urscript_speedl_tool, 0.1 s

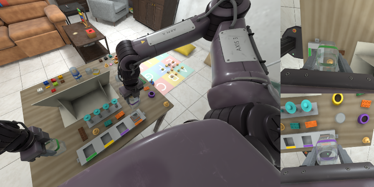R -40 493 302, 0 100 0, 80 -1 60, 53. L -394 515 68, 0 100 0, -60 0 80, 53. Base. Head -28 55. Camera 719, 0 82 57, 100 0 0

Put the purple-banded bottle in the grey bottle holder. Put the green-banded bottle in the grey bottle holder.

speedl(in_tool([-0.065, -0.257, 0.049, 0.00, 0.00, 0.00]), a=5) # right
rq_move(143) # right
speedl(in_tool([0.000, 0.000, 0.000, 0.00, 0.00, 0.00]), a=5) # left
rq_move(143) # left
set_base([0.000, 0.000, 0.00])
set_head([0.00, 0.00])
